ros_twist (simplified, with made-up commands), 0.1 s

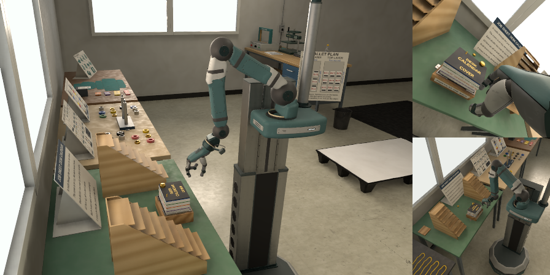R 36 -389 983, 0 0 -100, -10 -100 0, 26, tips 15 19 124, 15 75 125, 6 43 74. Base. Camera 1400 -712 1750, -89 24 -38, 25 97 2

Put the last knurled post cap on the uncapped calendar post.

twist: {linear: {x: 0.000, y: 0.000, z: 0.000}, angular: {x: 0.00, y: 0.00, z: 0.00}}
gripper: {position: 0.026}
thumb: {thumb_x: 0.000, thumb_y: 0.000, thumb_z: 0.000}
index: {index_x: 0.000, index_y: 0.000, index_z: 0.000}
middle: {middle_x: 0.000, middle_y: 0.000, middle_z: 0.000}
cmd_vel: {linear: {x: 0.138, y: -0.003}, angular: {z: -0.50}}
